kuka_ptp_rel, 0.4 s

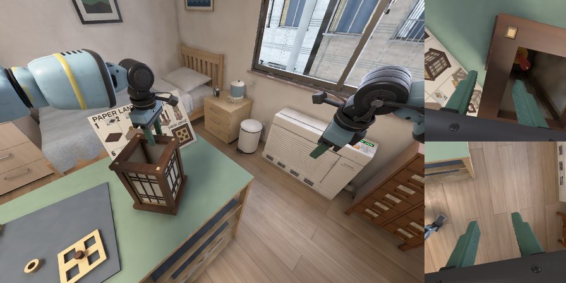R joints 129 64 -105 114 -91 81 4, 476 -328 284, 25 -1 -97, 69 -70 19, 44. L joints 123 28 -109 76 107 -83 125, 572 187 261, 0 0 -100, -98 17 0, 48. Torso joints 477. Base. Camera 148 -2 606, 75 -2 -66, -2 -100 0

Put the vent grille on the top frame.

R: PTP_REL {A1 -0.05, A2 -0.08, A3 -0.03, A4 0.01, A5 -0.02, A6 -0.02, A7 0.09}
L: PTP_REL {A1 5.00, A2 6.39, A3 -0.65, A4 4.88, A5 1.66, A6 -2.97, A7 -1.30}
